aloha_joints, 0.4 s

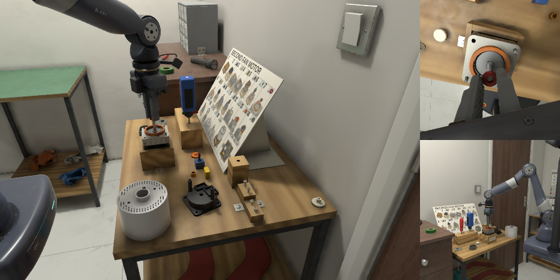R joints -34 31 86 0 63 4, 434 249 154, 0 0 -100, 49 -87 0, 19. Torso joints 476. Base. Camera 435 -463 468, 20 85 -50, 97 -23 -1
[-0.586, 0.549, 1.496, -0.001, 1.102, 0.069, 0.17, 0.476, 0.000, 0.000, 0.000]

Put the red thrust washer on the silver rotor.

[-0.585, 0.564, 1.509, -0.001, 1.074, 0.068, 0.09, 0.476, 0.000, 0.000, 0.000]
